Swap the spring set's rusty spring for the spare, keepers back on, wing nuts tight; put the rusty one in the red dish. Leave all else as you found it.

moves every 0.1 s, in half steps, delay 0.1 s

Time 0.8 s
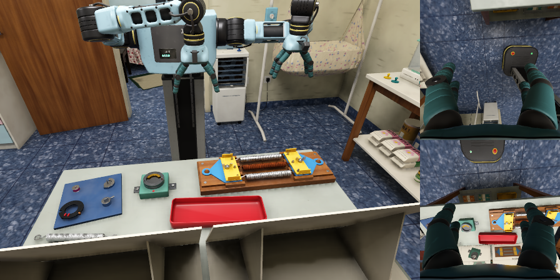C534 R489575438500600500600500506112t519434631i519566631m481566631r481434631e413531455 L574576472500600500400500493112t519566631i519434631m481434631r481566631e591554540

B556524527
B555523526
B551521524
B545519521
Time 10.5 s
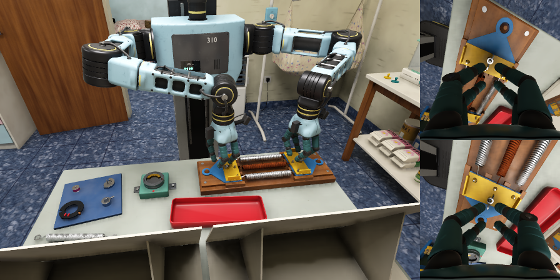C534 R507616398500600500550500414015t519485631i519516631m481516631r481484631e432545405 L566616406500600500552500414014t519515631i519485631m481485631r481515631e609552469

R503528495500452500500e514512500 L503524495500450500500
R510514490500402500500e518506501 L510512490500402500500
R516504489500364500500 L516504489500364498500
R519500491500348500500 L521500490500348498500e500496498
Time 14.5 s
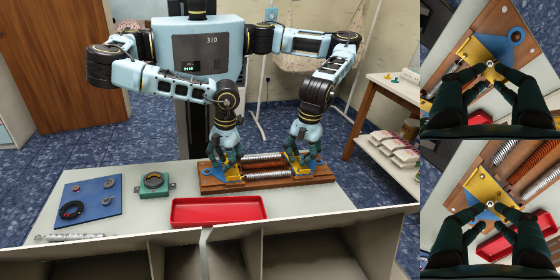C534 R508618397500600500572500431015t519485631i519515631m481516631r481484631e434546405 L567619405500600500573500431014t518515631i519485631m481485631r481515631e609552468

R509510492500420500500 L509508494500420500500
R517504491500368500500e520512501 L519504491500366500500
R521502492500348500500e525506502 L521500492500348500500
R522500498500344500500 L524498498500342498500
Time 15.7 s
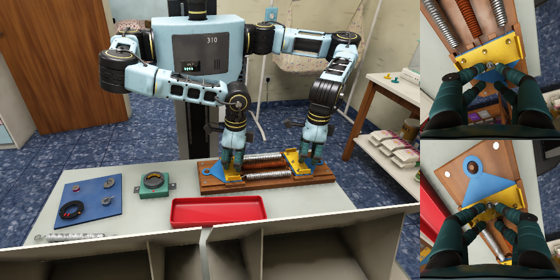C534 R516620400500600500518500598015t518485631i519515631m481516631r481484631e441549406 L575620407500600500517500599015t519515631i519485631m481485631r481515631e611554473

R490498524500342498500 L490500526500342500500t500499500
R486498523500342498500 L486500525500342500500
R485500519500368500500e487502498 L485500519500368500500
R490500512500416500500e496498499 L488498512500414500500e500500500
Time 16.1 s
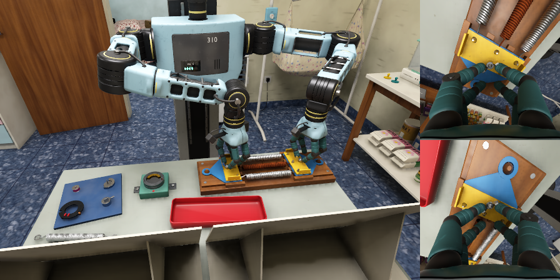C534 R515620404500600500435500576015t519485631i519516631m481516631r481484631e440550406 L574620411499600500434500575014t519515631i519485631m481485631r481515631e612554477

hold
hold
hold
Ri500498500
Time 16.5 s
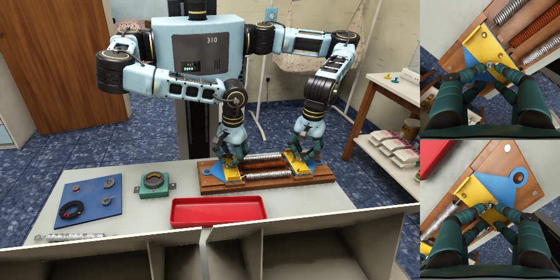C534 R514620404500600500417500556015t519485631i519516631m481516631r481484631e439550406 L573620412499600500416500555014t519515631i519485631m481485631r481515631e612554477

R498498500500508500500t500501500 L500500500500508500500i500502499
R503496495500548500500 L503496495500550500500
R509492490500594500500 L509494490500596498500
R509488484500632500500e513494502 L509488484500634498500
R507486481500650500500t500499500i500500501e513488502 L509486480500650498500i500499500
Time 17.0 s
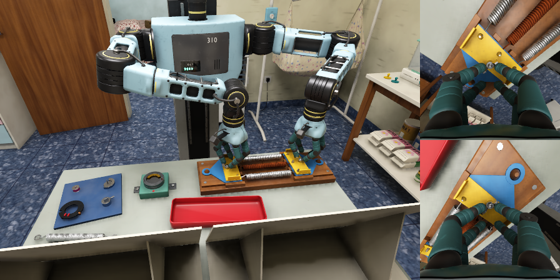C534 R515620404500600500431500573013t519486631i519514631m481516631r481484631e439550406 L574620411500600500430500572013t519515631i519486631m481485631r481515631e612554477

R503484479500656500500i500501500 L504484477500656500500
R498484476498658500500 L500484476500658500500
R492486477500658500500 L494486477500658500500e492494475
R488490478500660500500 L488490478500658500500e492492475
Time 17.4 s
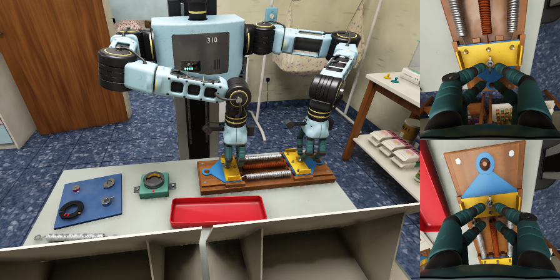C534 R516618401500600500499500600014t519485631i519514631m481516631r481484631e441548406 L575618408500600500498500600013t519515631i519485631m481485631r481515631e611554475

R483494483500660500500 L483494483500658500500e492494477
R479498485500658500500e487492498 L477496486500660500500e492500475
R476498492500658500500e484490499 L476498492500660500500e490500477
R473498495500658500500e482488499 L473498496500660500500e491498483
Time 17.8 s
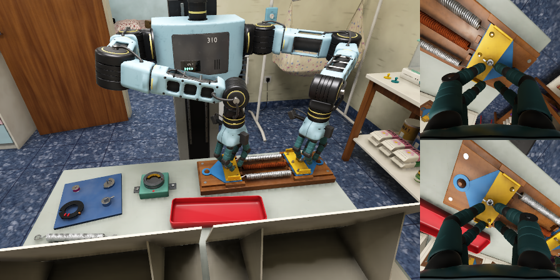C534 R514617397500600500578500563014t519485631i519515631m481516631r481484631e439547406 L573617405500600500577500564013t519515631i519485631m481485631r481515631e610553471

R472502501500658500500e480490499 L474500500498658500500e492498487
R473506507500658500500e482494499 L473504507498658500500e494500491
R476514512500658500500e484498499 L476512512498658500500e497504492
R480520516500642500500e488502500 L480520514500642500500e495506495
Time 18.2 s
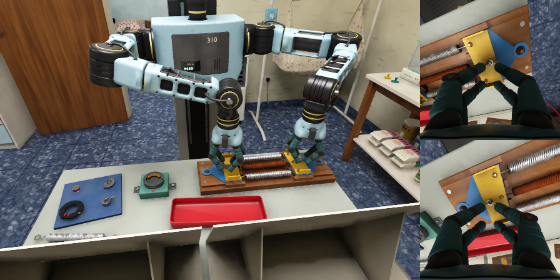C534 R510617396500600500595500468014t519485631i519515631m481516631r481484631e435545405 L569617404500600500595500469014t519515631i519485631m481485631r481515631e609552469

R491518508500560500500e496510499 L491518508500560500500
R502512498500464500500e506514499 L502512498500464500500
R512506490500388500500e516510501 L513506492500388498500
R519504491500354500500e522512500 L519502491500354498500
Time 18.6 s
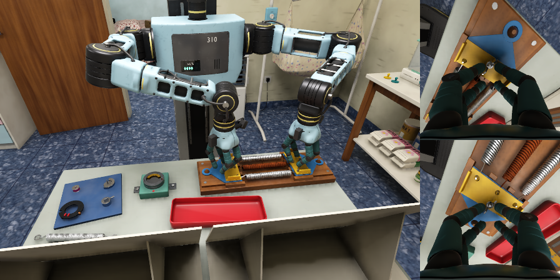C534 R508620397500600500571500429014t519485631i519515631m481516631r481484631e434546405 L567620405500600500571500430014t519515631i519485631m481485631r481515631e609553468

R521500494500344500500e525508502 L523500494500344498500
R522498500500342500500 L524498500500342500500
R521500506500342500500 L523500506500342500500i500501500
R522498510500342500500t500501500 L520498513500342500500t500501500
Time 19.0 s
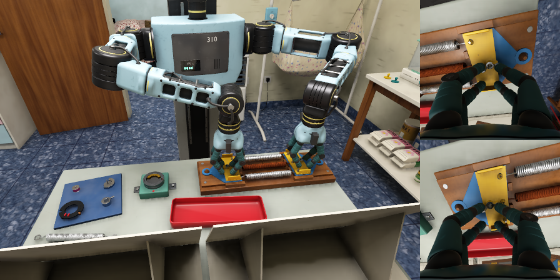C534 R511620396500600500600500505015t519484631i519516631m481516631r481484631e438547405 L571620403500600500600500506014t519515631i519484631m481485631r481515631e609553469

R519500517500342500500e519506503 L517498517500342500500
R516500520500342498500i500499500e513504502 L514498520500342498500
R510500525500342498500e508504501 L510498523500342498500i500502500
R504500526500342498500e506502501 L506500525500340500500t500499500
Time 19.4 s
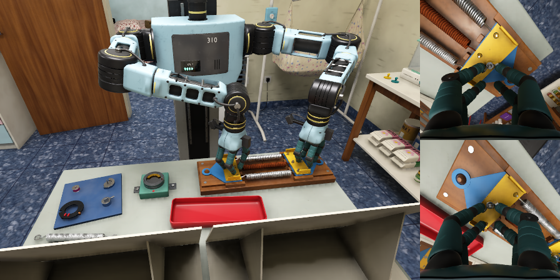C534 R515620398500600500558500581015t519484631i519516631m481516631r481484631e441549406 L574620406500600500558500582015t519516631i519484631m481485631r481515631e610554472

R498500527500342500500i500499500 L498500527500340500500
R494500525500342500500 L495500527500342500500e505504515
R488498524500342500500t500502501i500499500 L488498524500342500500e504498511
R485498521500350500500 L485498521500350500500e504494510
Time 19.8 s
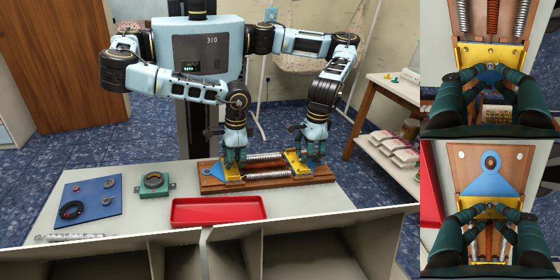C534 R516620402500600500473500596015t519484631i519515631m481516631r481484631e441549406 L575620410500600500472500596015t518515631i519485631m481485631r481515631e612555476

R486500515500392500500 L486500515500392500500
R491498508500440500500 L491500510500440500500
Rt499501499 Lt500499499
Li500502500
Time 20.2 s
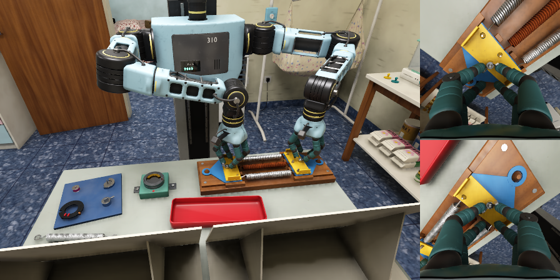C534 R514620404500600500419500559014t519485632i519515631m481516631r481484631e439549406 L573620412500600500418500558015t518515631i519485631m481485631r481515631e612554477

hold
L498498502
R498500502500504500500t500500499i500498500 L498498502500504500500
R504496497500542500500 L504496497500542500500
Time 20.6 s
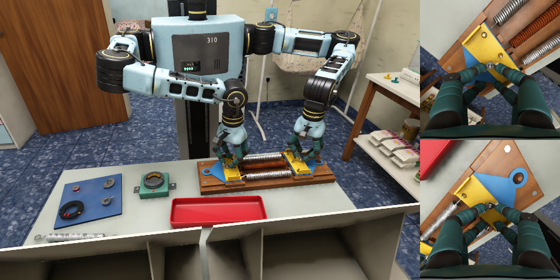C534 R514620404500600500417500556014t518485632i519516631m481516631r481484631e439549406 L573620412500600500417500556014t518515631i519485632m481485631r481515631e612554477

R509492492500590500500i500498499 L509492490500590500500t500499500i500502499
R509488484500630498500e513492502 L509488484500630500500
R509486480500650500500i500500499 L508484478500650500500t500500501i500500499e495498485
R502484477498656500500i500501500 L504484477500656498500i500499500e495492481
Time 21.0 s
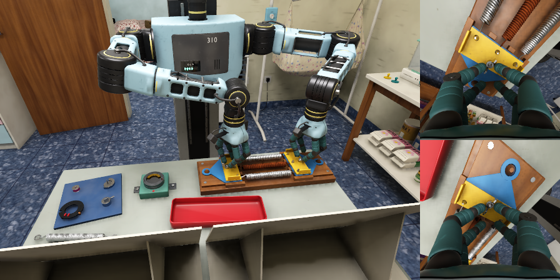C534 R515619403500600500445500583012t518485631i519514631m481516631r481484631e440549406 L574620411500600500444500583012t518514631i519486631m481485631r481515631e612554477

R498484476500658500500 L500484476500658498500
R492488477498658500500 L494488477500658500500
R488490478500658500500 L488490478500658500500
R483494481500658500500 L483492483500658500500
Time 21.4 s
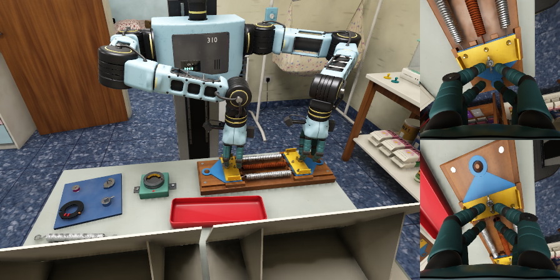C534 R516617400500600500519500598013t518485631i519514631m481516631r481484631e441547406 L575618407500600500517500598013t518515631i519486631m481485631r481515631e611553474

R479496485500658500500e486492498 L479496485498660500500e492496477
R476498492500658500500e484488499 L476498490498660500500e492494479
R475498496498660500500e480486499 L473498495498658500500
R474502500500660500500e482488499 L472500501500658500500
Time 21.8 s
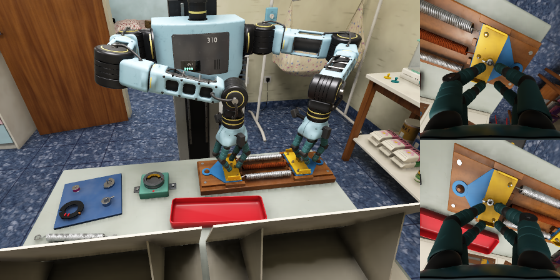C534 R513616396500600500593500537013t518485631i519514631m481516631r481484631e438546406 L572617404500600500593500537013t518515631i519486631m481485631r481515631e610553470

R474504504500660500500 L473504507500658500500
R475512510500658500500 L476512512500658500500
R478520514500648500500 L480518516500648500500
R490520510500568500500 L489518508500570500500
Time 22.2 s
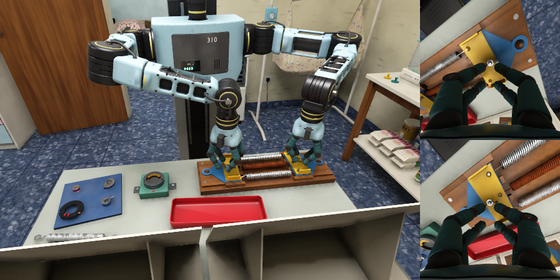C534 R509617396500600500586500450013t518485631i519514631m481516631r481484631e435544405 L568618404500600500587501451013t518515631i519486631m481485631r481515631e609553468

R500514500500472500500e504510499 L502514498500472498500
R511508492500392500500e518506501 L513508492500392498500
R519502491500356500500 L519502491500356498500e500498498
R521500494500346500500 L522500496498346500500
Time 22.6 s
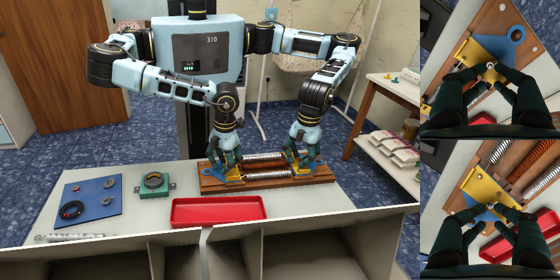C534 R508620397500600500581500442013t518485631i519515631m481516631r481484631e435545405 L568620404500600500582500443013t518515631i519485631m481485631r481515631e609554468

R522500498500342500500t500500501 L524498500498342500500
R523500504500342500500 L523498506500342500500t500500499
R522500510500342498500e523508502 L522498510500342500500
R519500515500342498500t501500500e519504503 L519500515500342500500e507496519
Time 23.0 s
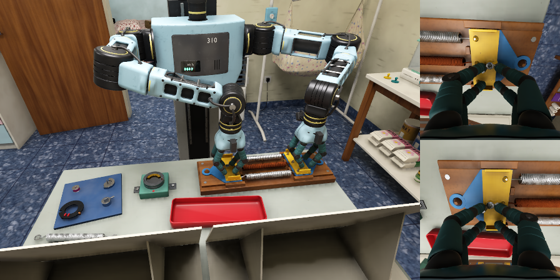C534 R512620396499600500597500525015t518485631i519515631m481516631r481484631e439548406 L572620404500600500596500526014t518515631i519485631m481485631r481515631e609554470

R516500520500342498500e514506502 L516498520500342500500t501500500
R510500523500342500500e508508501 L510498523500342500500
R504500526500342500500e506506501 L506498525500342500500e505502517
R498500527500342500500e500502500 L498500527500342500500e505504515
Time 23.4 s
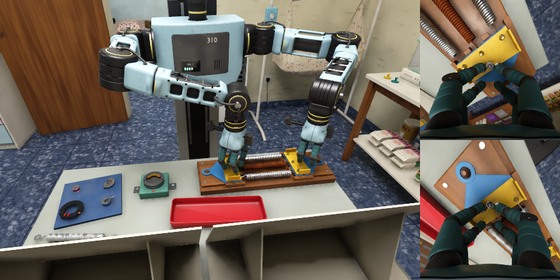C534 R516620399500600500541500591015t519484632i519515631m481516631r481484631e441548406 L575620406500600500540500592015t519515631i519485631m481485631r481515631e611554473

R495500527500342500500t499501500e498502500 L494500525500342500500
R488498524500342498500t499501500i500500501e487502498 L488498524500342500500
R483498521500346498500t499501499e487500498 L486498523500346500500
R486498515500386500500e487502498 L487498516500386500500
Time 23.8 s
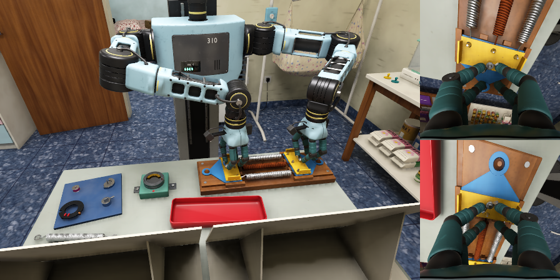C534 R515620403500600500455500589015t519484632i519515631m481516631r481484631e441549406 L574620410500600500454500589014t519515631i519485631m481485631r481515631e612555476

R491500508500434500500t500501499e494504499 L491500510500434500500
hold
Lt499499500
Rt500501500i500499499 Li500501500
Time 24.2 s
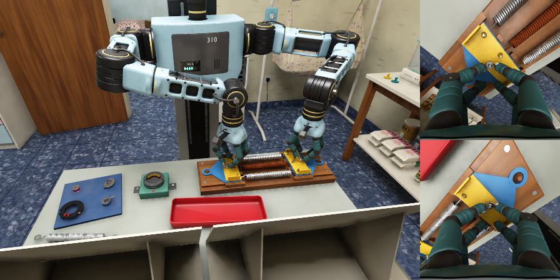C534 R514620404500600500417500556015t519485631i519516632m481516631r481484631e439549406 L573620412500600500417500556015t519515631i519485631m481485631r481515631e612554477

hold
R500498500500522500500 L502496500500522500500
R505494495500568500500 L505494493500568500500
R508490488500614500500i500498499e513494502 L510490488500612500500
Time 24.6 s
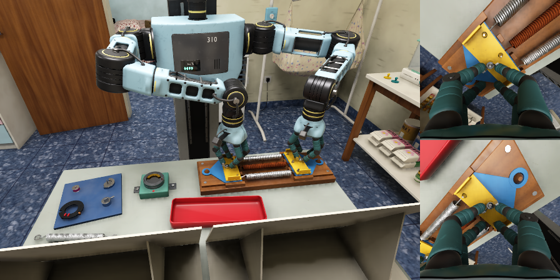C534 R514620404500600500418500558015t519485631i519516631m481516631r481484631e439549406 L573620412500600500418500557014t518515631i519485631m481485631r481515631e612554477

R509486482500642500500i500499499e511490502 L509486482500642500500
R506484479498654500500t500499500e511488502 L506484479500654500500
R502484477498656500500i500501500e504492501 L500484476500658500500t500501500
R496486476500658500500i500501501e504488501 L496484476500658498500i500499500
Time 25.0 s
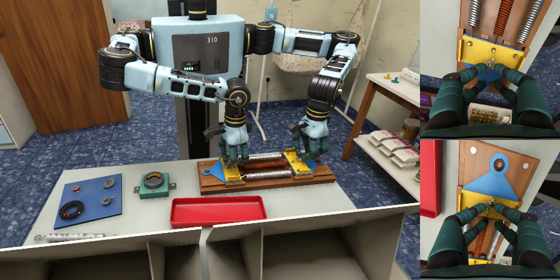C534 R516618402500600500475500597013t519485631i519514630m481516631r481484631e441548406 L575619410500600500473500596013t518515631i519485631m481485631r481515631e612554476

R490488477500658500500 L490488477500658498500
R484492480500660500500 L486492480500658498500
R481494483500660500500 L481494483500658500500e492496477
R478498488500658500500 L478496488500660500500e490494475
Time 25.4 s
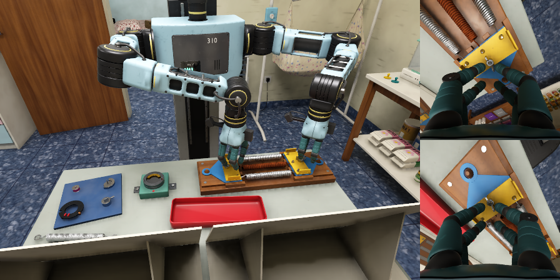C534 R515617398500600500560500580015t519485631i519516631m481516631r481484631e440546406 L574617405500600500558500581015t518515631i519485631m481485631r481515631e610554472

R474498492500658500500 L474498492500660500500e493494481
R473500498500658500500 L473500498500660500500e493496483
R474502502500658500500 L474502504500658500500
R475508510500658500500e482494499 L475506508500658500500
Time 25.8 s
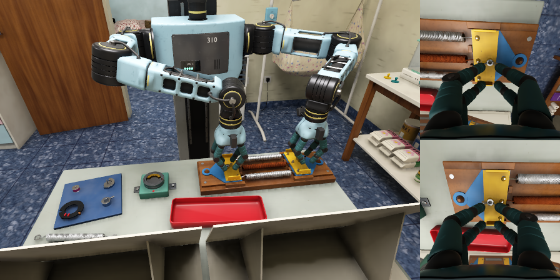C534 R511616396500600500600500503015t519485631i519516631m481516631r481484631e437544406 L571617404500600500600500505015t518516631i519485631m481485631r481515631e609553469

R476518514500660500500e484496499 L476516514500658500500
R484522513500614500500e492500499 L482520511500614500500
R494518503500520500500e502506500 L494516503500520500500
R507510495500428500500e512512500 L507510495498428500500
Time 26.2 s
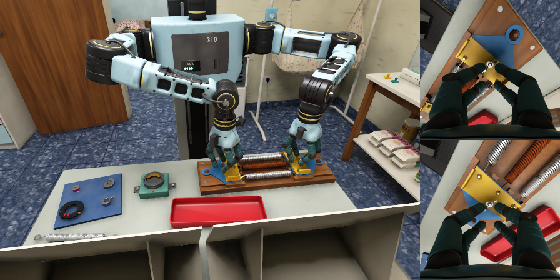C534 R508619397500600500568500427015t519485631i519516631m481516631r481484631e434543405 L567619405500600500569500428015t518516631i519485631m481485631r481515631e609553468

R516504489500370500500e520512501 L517504491498370500500
R521500492500350500500 L521502492500348500500
R522500496500344500500 L524500498500344500500i500501500
R523500502500342500500e523512502 L523500502500342500500t501499500
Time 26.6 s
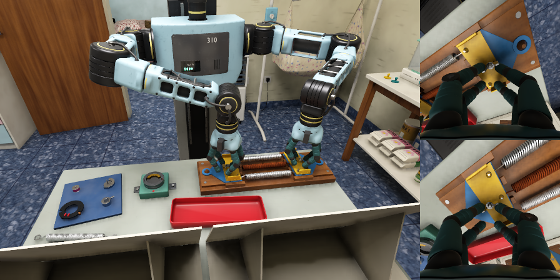C534 R509620396500600500592500460016t519484631i519516631m481516631r481484631e437545406 L568620404500600500592500461015t518516631i519484631m481485631r481515631e609554469

R522500508500342500500t500501500i500499499e521508503 L522498508500342500500
R520500513500342498500e521506503 L520498513500342500500
R517500517500342498500t500501500 L517498517500342500500e507496517
R512500522500342498500 L512500522500342500500
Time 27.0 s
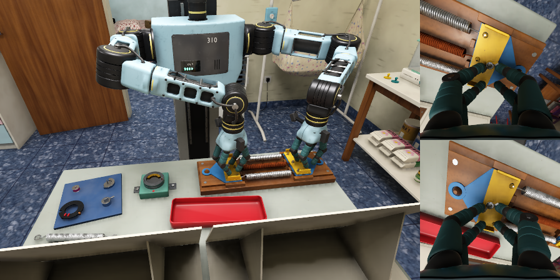C534 R514620397499600500583500555015t519484631i519516631m481516631r481484631e440547406 L573620404500600500582500557015t519515631i519484631m481485631r481515631e610555471

R508498525500342500500 L508498525500342500500i500502499
R502500526500342500500t499501500 L502500526500342500500
R496498527500340500500i500498500e496508499 L498500527502342500500
R490498526500340500500t499502500e494500499 L492498526500342500500t500499500
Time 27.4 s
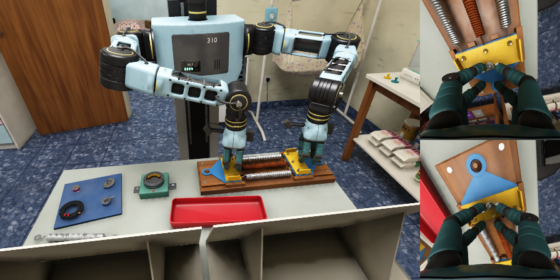C534 R516620400500600500509500600015t519484631i519516631m481516631r481484631e441548406 L575620408500600500508500600015t519515631i519484631m481485631r481515631e611555475

R486500523500342500500e486498498 L486498523500342500500
R485500519500364500500t500502500e486502498 L485500519500364500500
R490498512500412500500e494502499 L490498512500410500500
Li500502500
